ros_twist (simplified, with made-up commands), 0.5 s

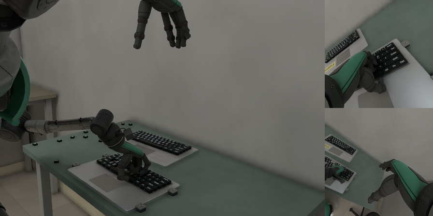R 416 -264 454, 0 0 -100, 100 0 0, 96, tips 15 -12 123, 21 106 124, 4 106 125, -13 107 122, -28 104 102. L 476 -104 15, -10 -15 -98, -100 -1 10, 28, tips 16 -16 107, 17 -76 103, 6 -43 74, -10 -41 66, -22 -39 59. Base. Camera -89 -810 500, 67 69 -26, 72 -69 2

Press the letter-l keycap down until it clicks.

right_twist: {linear: {x: 0.000, y: 0.000, z: 0.000}, angular: {x: 0.00, y: 0.00, z: 0.00}}
right_gripper: {position: 0.096}
right_thumb: {thumb_x: 0.000, thumb_y: 0.000, thumb_z: 0.000}
right_index: {index_x: 0.000, index_y: 0.000, index_z: 0.000}
right_middle: {middle_x: 0.000, middle_y: 0.000, middle_z: 0.000}
right_ring: {ring_x: 0.000, ring_y: 0.000, ring_z: 0.000}
right_little: {little_x: 0.000, little_y: 0.000, little_z: 0.000}
left_twist: {linear: {x: 0.007, y: 0.018, z: 0.066}, angular: {x: 0.00, y: 0.00, z: 0.00}}
left_gripper: {position: 0.020}
left_thumb: {thumb_x: 0.002, thumb_y: -0.013, thumb_z: -0.001}
left_index: {index_x: 0.002, index_y: 0.014, index_z: -0.002}
left_middle: {middle_x: 0.000, middle_y: 0.000, middle_z: 0.000}
left_ring: {ring_x: 0.000, ring_y: 0.000, ring_z: 0.000}
left_little: {little_x: 0.000, little_y: 0.000, little_z: 0.000}
cmd_vel: {linear: {x: 0.000, y: 0.000}, angular: {z: 0.000}}
